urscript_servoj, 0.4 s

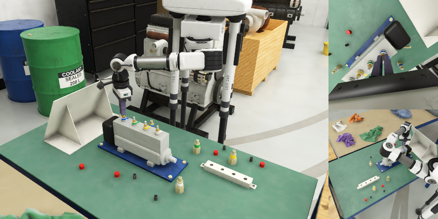R joints -24 107 91 108 74 84 -37, 645 -244 203, 0 0 -100, -72 -69 0, 7. Torso joints 669. Base. Camera 1612 250 809, -83 -26 -48, -30 95 1
servoj([-0.4229, 1.8670, 1.5834, 1.8885, 1.2890, 1.4665, -0.6441])
rq_move(239)
set_torso([0.669])
set_base([0.000, 0.000, 0.0000])

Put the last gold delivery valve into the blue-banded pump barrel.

servoj([-0.4212, 1.8583, 1.5971, 1.8930, 1.3027, 1.4558, -0.6468])
rq_move(255)
